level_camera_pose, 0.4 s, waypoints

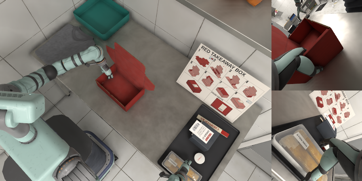R 259 1152 34, 10 99 -9, 65 0 76, 81, tips 13 -24 96, 18 99 98, 3 100 100. L -172 1168 604, -6 100 6, -75 -8 65, 4, tips 13 -31 104, 19 -47 104, 4 -48 103. Base. Camera 1185, 1 92 40, 100 -1 0
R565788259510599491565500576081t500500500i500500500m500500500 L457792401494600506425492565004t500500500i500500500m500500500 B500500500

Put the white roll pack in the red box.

R565791259510599491565500576081t500503502i500500501m500500499 L457792401494600506425492566001t504478490i498513495m500505498
